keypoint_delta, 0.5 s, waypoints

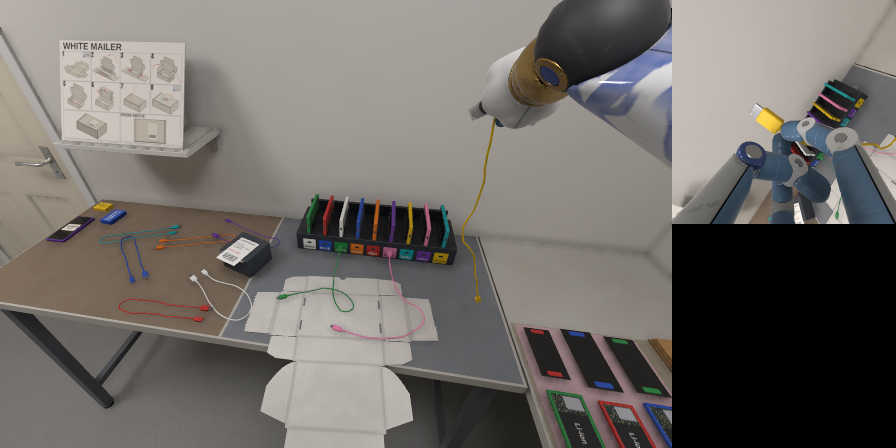R 249 128 478, 24 42 88, -11 91 -41, 11, tips 0 28 100, 7 1 143, -6 1 143. Base. Camera 719, 0 60 80, 100 0 0

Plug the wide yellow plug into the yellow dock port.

R511501505499510495501490505t500500500i496499498m504500498 B500500500
